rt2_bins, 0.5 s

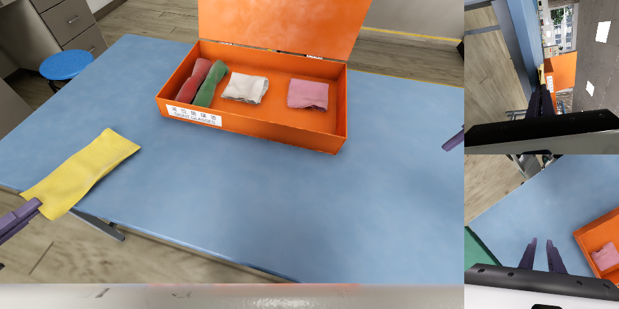R 335 -356 197, 0 0 -100, 84 55 0, 26. L 325 434 4, 82 -57 -5, 4 -3 100, 3. Base. Head 0 55. Camera 142 0 461, 57 0 -82, 0 -100 0

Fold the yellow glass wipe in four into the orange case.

0 128 128 128 128 128 128 204 129 127 158 141 149 129 248 128 128 128 128 128
